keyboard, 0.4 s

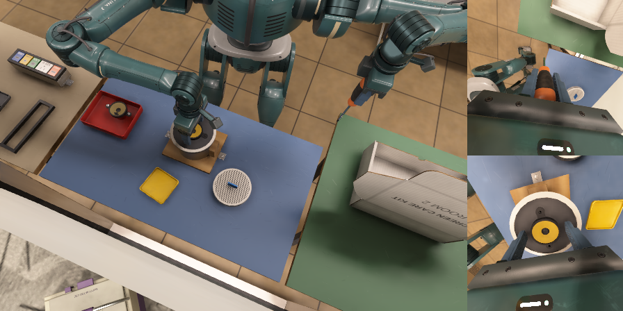R -76 787 407, 0 100 0, -38 0 -92, 76. L 359 617 429, 0 100 1, -32 1 -95, 29. Base. Camera 903, 5 92 38, 100 -5 0

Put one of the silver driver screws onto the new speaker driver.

R> a21 r21 w8 x40 L> x29
